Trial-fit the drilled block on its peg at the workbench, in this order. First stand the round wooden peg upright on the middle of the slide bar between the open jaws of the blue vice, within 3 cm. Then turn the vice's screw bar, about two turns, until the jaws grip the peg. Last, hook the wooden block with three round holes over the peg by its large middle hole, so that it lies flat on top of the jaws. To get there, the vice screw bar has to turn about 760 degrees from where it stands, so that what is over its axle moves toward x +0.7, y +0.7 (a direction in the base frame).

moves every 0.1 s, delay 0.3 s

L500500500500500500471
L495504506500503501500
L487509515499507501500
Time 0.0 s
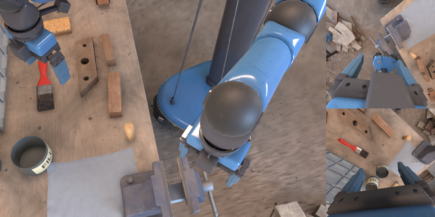C561 R437648355500600500583500445094e480614418 L527646295500600500417500555094e569613358

L480516523498510502500
R500499501 L473521530498513503500
L470524534498515503500
L470524534498516503500
L471524533498516503500
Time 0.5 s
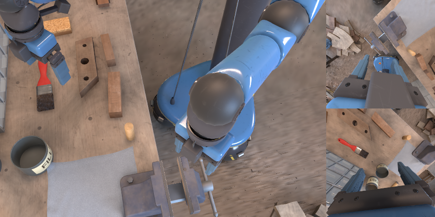C561 R437648355500600500583500445094e480614418 L519653304497600498426499567065e567619365

L470524533498516503500
L470524534498516503500
L470524534499515503500
L470524534499515503500
L470524534498516504500
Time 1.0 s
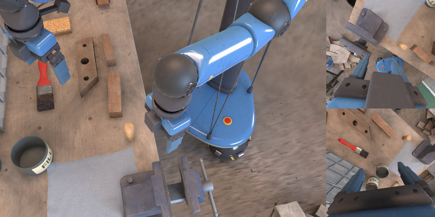C561 R437648355500600500583500445094e480614418 L502667322491599496450499587065e564627378

L471526532498515504500
L474530530498513503500
L482532521499510502500
L492532509
L498523502500501501500
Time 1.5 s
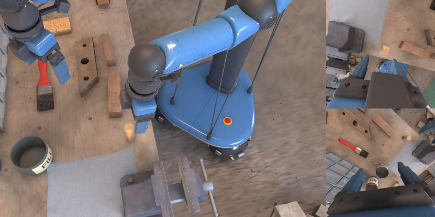C561 R437648355500600500583500445094e480614418 L485682340484599496476500597065e561629387

hold
L501501500
hold
hold
hold
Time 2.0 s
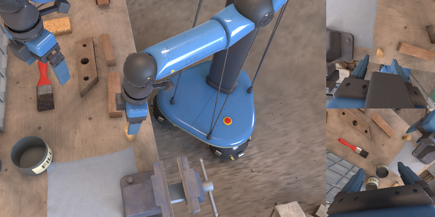C561 R437648355500600500583500445094e480614418 L483691343483599497481500598065e560630388

L498509499500500500490
L497519499
L496522500
L496522500499500500500
L496519499
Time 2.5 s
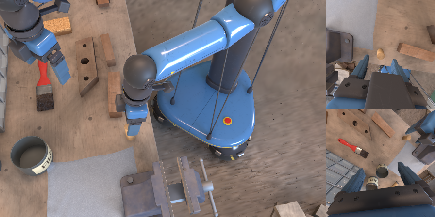C561 R437648355500600500583500445094e480614418 L482696342483599497480500598065e559628387

L498515500
L499508500
hold
hold
L500499500500500500460
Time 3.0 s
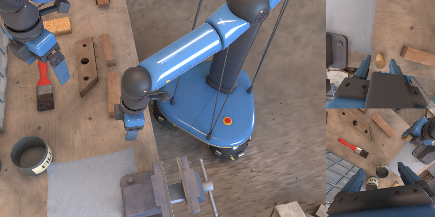C561 R437648355500600500583500445094e480614418 L481705342483599496480500598055e555625385

L500500500500500500460
L500500500500500500460
hold
L500499500500500500460
L500499500500500500472
hold
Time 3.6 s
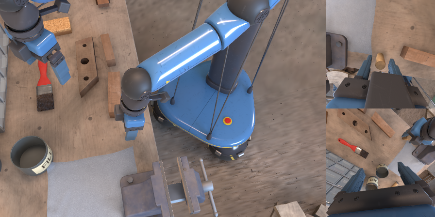C561 R437648355500600500583500445094e480614418 L481705342483599496481500598042e555624385

hold
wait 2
L501483499
L502465498
L504455496
L506451493
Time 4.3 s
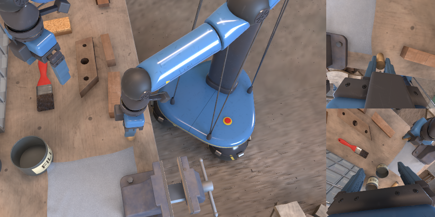C561 R437648355500600500583500445094e480614418 L480702342483598496481501598025e556625386

L508451490
L511453486
L516460477
L522470468
L526482462
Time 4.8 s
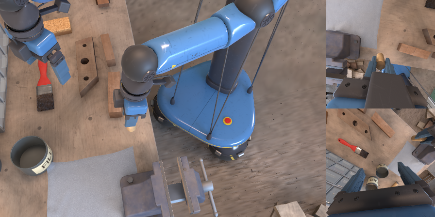C561 R437648355500600500583500445094e480614418 L484677337483598496480501598025e560628385

L529493460
L530498458
L530500458500499500500
L530502459
L529503460500500500500
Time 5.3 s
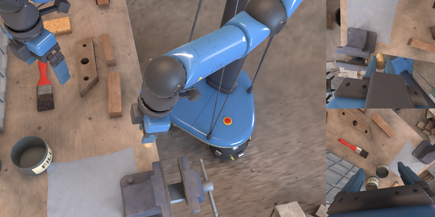C561 R437648355500600500583500445094e480614418 L499668317483598497481500598025e564625374

L525503465
L519502473
L511501485
hold
hold
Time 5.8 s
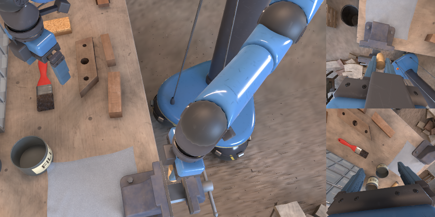C561 R437648355500600500583500445094e480614418 L513670297483599497480499598025e570619363

hold
hold
L500509501500500501500
L500520501499500501500
L500527500499500501500
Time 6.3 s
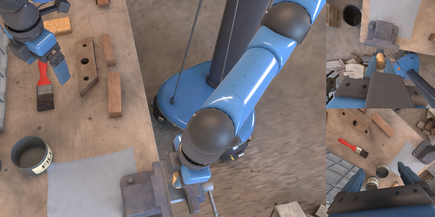C561 R437648355500600500583500445094e480614418 L514670296483599497480500598025e570619363

L499528500
L500526500
L500522501
L500516500
L500511500
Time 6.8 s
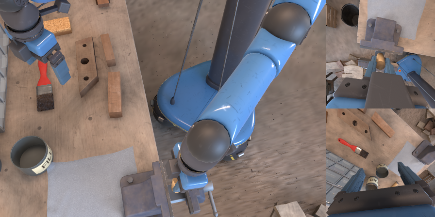C561 R437648355500600500583500445094e480614418 L514684296482598496480500598025e570620364

L500505500
hold
L501500501
hold
L500500500500500500525
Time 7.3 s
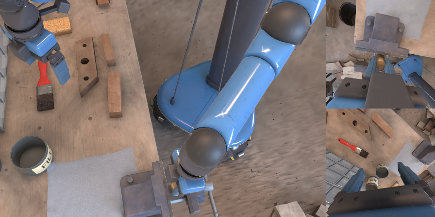C561 R437648355500600500583500445094e480614418 L514689296482598496480500598025e570619363

L500499500
hold
hold
hold
hold
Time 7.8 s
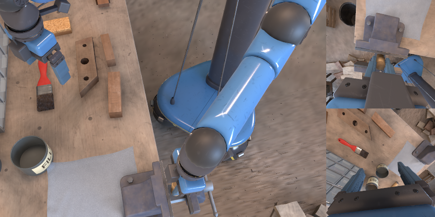C561 R437648355500600500583500445094e480614418 L514689296482598496480500598026e570619363

L500497500
L502486500
L505475500500499502460
L514476499498498507460
L522484499496497512460
